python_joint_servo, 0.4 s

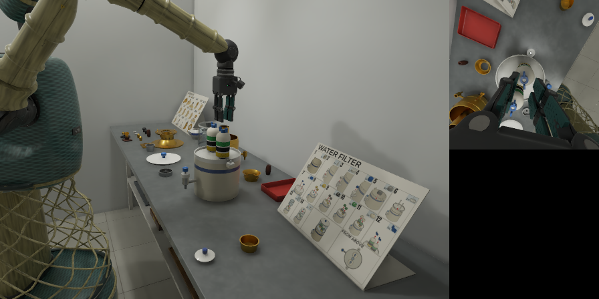R joints 142 8 31 86 -27 -65 89, 799 -41 338, 0 0 -100, -82 -57 0, 30. Torso joints 551. Base. Camera 831 -1134 557, -2 95 -31, 100 3 4
arm.servo_j([2.471, 0.139, 0.541, 1.507, -0.470, -1.128, 1.553])
arm.gripper.move(0.030)
torso.move(0.551)
base.move(0.000, 0.000, 0.000)

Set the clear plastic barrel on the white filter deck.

arm.servo_j([2.473, 0.138, 0.542, 1.500, -0.467, -1.137, 1.550])
